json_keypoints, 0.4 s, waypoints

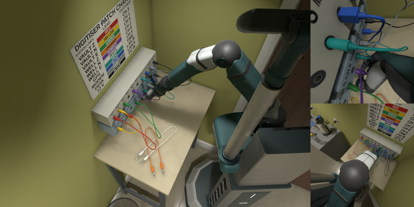R 333 542 974, -16 82 -55, 62 -35 -70, 2, tips 16 33 107, 19 55 109, 6 44 67. Base. Camera -417 452 2004, 57 2 -82, -3 -100 -4
{"arm": {"points": [352.3, 443.4, 1040.6, 326.6, 545.5, 982.1, 340.1, 537.8, 966.7], "thumb": [16.2, 32.5, 106.9], "index": [18.6, 54.7, 108.9], "middle": [6.3, 44.1, 66.9]}, "base": [0.0, 0.0, 0.000]}

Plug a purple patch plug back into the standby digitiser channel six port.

{"arm": {"points": [358.2, 453.2, 1036.7, 333.1, 554.9, 977.3, 345.4, 547.7, 963.3], "thumb": [19.6, 50.3, 96.9], "index": [22.7, 37.4, 96.4], "middle": [6.4, 44.1, 62.9]}, "base": [0.1, 0.0, 0.000]}
